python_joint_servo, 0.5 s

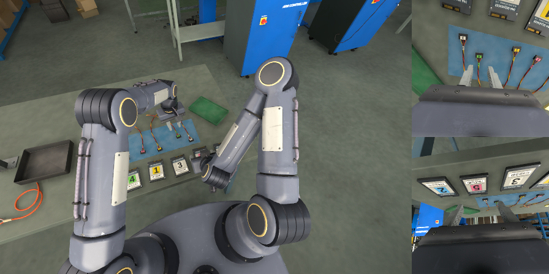R joints 8 58 32 146 39 -78 -40, 380 -103 82, 71 1 -71, -1 100 0, 81. L joints -29 67 -13 64 -7 58 38, 567 -20 82, 0 0 -100, -18 98 0, 33. Torso joints 493. Camera 41 -21 744, 53 -16 -83, -28 -96 0
right.servo_j([0.133, 1.004, 0.551, 2.541, 0.680, -1.366, -0.693])
right.gripper.move(0.081)
left.servo_j([-0.513, 1.165, -0.229, 1.120, -0.130, 1.010, 0.667])
left.gripper.move(0.033)
torso.move(0.493)

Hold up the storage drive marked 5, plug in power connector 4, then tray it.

right.servo_j([0.181, 1.156, 0.415, 2.504, 0.473, -1.419, -0.668])
left.servo_j([-0.500, 1.244, -0.232, 1.121, -0.125, 0.932, 0.691])
torso.move(0.492)
